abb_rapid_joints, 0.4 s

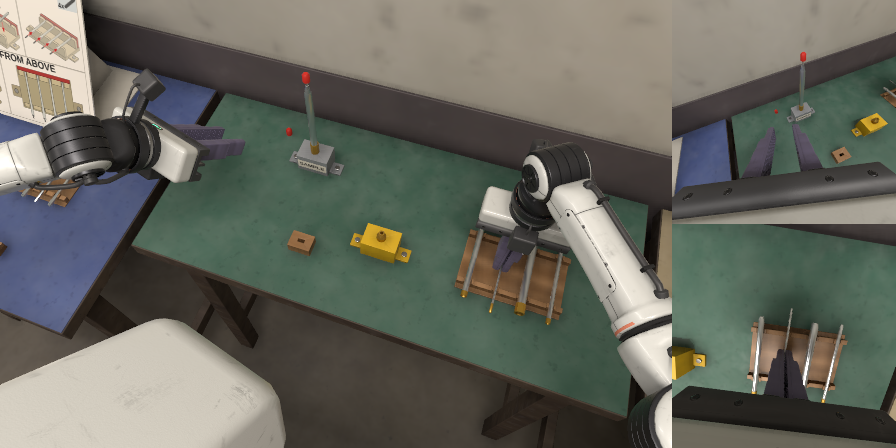R joints 99 33 -100 66 99 -88 36, 583 -246 21, 0 0 -100, -5 -100 0, 2. L joints 129 56 -118 111 -97 51 -138, 586 215 173, 67 -22 -71, -31 -95 0, 32. Torso joints 204. Camera 174 -123 797, 45 18 -87, 31 -95 -4
T_ROB_R: MoveAbsJ [98.8,32.6,-100.1,66.0,99.0,-87.9,35.6], vmax, fine, tool0;
T_ROB_R: g_MoveTo 2.4;
T_ROB_L: MoveAbsJ [129.0,55.7,-118.0,111.0,-97.1,51.0,-137.7], vmax, fine, tool0;
T_ROB_L: g_MoveTo 31.9;
Set_torso [204.2];

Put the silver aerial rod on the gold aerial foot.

T_ROB_R: MoveAbsJ [99.6,32.4,-99.6,65.2,99.3,-89.3,35.1], vmax, fine, tool0;
T_ROB_R: g_MoveTo 3.5;
